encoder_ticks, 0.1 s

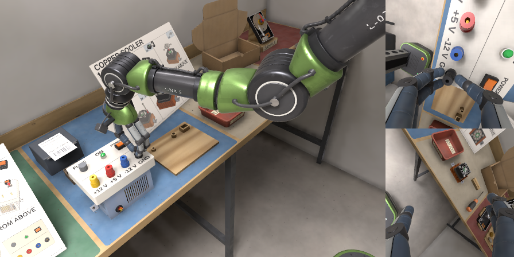R joints -14 -3 116 20 -113 31, 491 -79 217, 57 14 -81, 80 -30 51, 126, tips 0 -75 146, 12 74 147, -12 74 147. L joints 32 32 59 5 -64 168, 590 531 145, -21 -8 -97, 91 35 -22, 18, tips 0 17 146, 12 -17 147, -12 -17 146. Torso joints 826. Base. Camera -30 727 703, 66 -41 -63, -57 -82 -7
1884,2018,3373,2275,768,2405,126,0,-75,146,12,74,147,-12,74,147,2408,2414,2720,2107,1315,3964,18,0,17,146,12,-17,147,-12,-17,146,826,0,0,2048

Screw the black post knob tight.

1884,2018,3373,2275,768,2405,126,0,-75,146,12,74,147,-12,74,147,2408,2414,2722,2115,1310,3945,10,0,12,146,12,-12,147,-12,-13,146,826,0,0,2048
